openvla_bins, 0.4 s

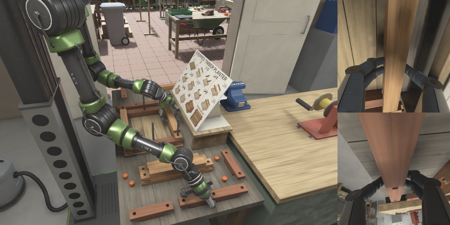R 173 347 852, 46 58 67, -28 -62 73, 31, tips 0 -24 144, 12 24 146, -12 24 146. L 11 30 1197, 19 77 61, 95 -31 8, 33, tips 0 25 144, 12 -25 146, -12 -25 146. Base. Camera 1626, 1 -81 -59

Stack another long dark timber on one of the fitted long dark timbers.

122 81 102 126 127 130 34 128 128 128 128 128 128 128 128 128 129 122 124 128 128 128 81 128 149 134 128 108 135 128 108 135 128 128 128
